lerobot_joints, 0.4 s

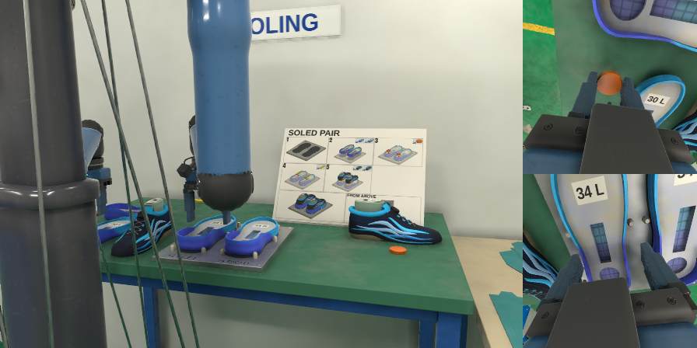R joints -41 -8 119 0 -111 30, 305 -17 921, 1 0 -100, 20 -98 0, 85. L joints 36 -12 120 0 -107 -25, 301 380 900, 0 1 -100, 20 -98 -1, 36. Torso joints 763. Base. Camera -559 -637 1205, 87 47 -17, 47 -88 -2
{"right_j1.pos": -41.3, "right_j2.pos": -7.6, "right_j3.pos": 119.0, "right_j4.pos": 0.0, "right_j5.pos": -111.0, "right_j6.pos": 29.7, "right_grip.pos": 91, "left_j1.pos": 36.4, "left_j2.pos": -12.2, "left_j3.pos": 119.5, "left_j4.pos": -0.3, "left_j5.pos": -107.0, "left_j6.pos": -25.2, "left_grip.pos": 39, "t1.pos": 763.0, "forward.pos": 0.0, "left.pos": 0.0, "turn_left.pos": 0.0}

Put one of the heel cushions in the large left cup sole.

{"right_j1.pos": -24.3, "right_j2.pos": -10.5, "right_j3.pos": 123.6, "right_j4.pos": -0.1, "right_j5.pos": -112.9, "right_j6.pos": 12.6, "right_grip.pos": 91, "left_j1.pos": 18.8, "left_j2.pos": -16.3, "left_j3.pos": 130.5, "left_j4.pos": 0.1, "left_j5.pos": -113.4, "left_j6.pos": -7.7, "left_grip.pos": 32, "t1.pos": 762.9, "forward.pos": -0.1, "left.pos": 0.0, "turn_left.pos": 0.0}
